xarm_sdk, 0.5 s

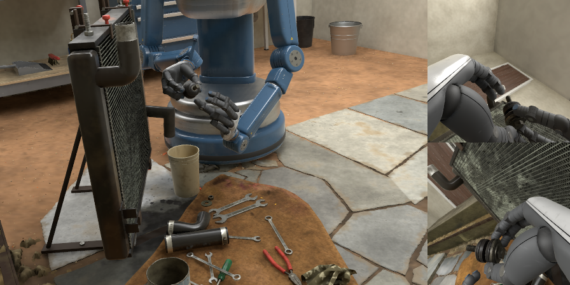R 634 34 485, 71 64 -29, 68 -73 3, 44, tips 22 34 177, 34 99 177, 9 98 177, -14 61 79, -31 59 72. L 622 87 444, 37 -67 64, -59 -70 -39, 68, tips 21 -22 176, 34 -111 178, 9 -111 178, -14 -57 94, -30 -56 85. Camera 2071 504 942, -88 -24 -40, -24 97 -6
right.set_servo_cartesian([633.7, 33.8, 484.8, 173.5, -73.1, 49.1])
right.set_gripper_position(272)
right.move_thumb(21.6, 33.7, 176.6)
right.move_index(33.6, 99.1, 177.5)
right.move_middle(8.9, 98.2, 177.3)
right.move_ring(-14.2, 60.9, 79.3)
right.move_little(-31.0, 59.2, 72.3)
left.set_servo_cartesian([622.4, 87.4, 443.7, -31.6, -41.1, 161.7])
left.set_gripper_position(424)
left.move_thumb(21.3, -21.9, 176.2)
left.move_index(33.8, -111.2, 177.9)
left.move_middle(8.9, -111.3, 178.0)
left.move_ring(-13.9, -56.8, 94.3)
left.move_little(-30.0, -55.7, 84.9)

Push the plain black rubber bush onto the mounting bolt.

right.set_servo_cartesian([634.3, 32.9, 485.2, 173.3, -73.1, 49.1])
right.set_gripper_position(178)
right.move_thumb(27.1, 74.2, 164.1)
right.move_index(30.3, 76.5, 170.7)
right.move_middle(8.7, 80.3, 171.3)
right.move_ring(-14.4, 61.3, 78.7)
right.move_little(-30.2, 58.8, 72.9)
left.set_servo_cartesian([625.5, 82.6, 448.5, -31.2, -40.6, 161.5])
left.set_gripper_position(421)
left.move_thumb(21.3, -22.2, 176.2)
left.move_index(33.8, -111.3, 177.9)
left.move_middle(8.9, -111.0, 177.9)
left.move_little(-30.5, -55.7, 84.3)
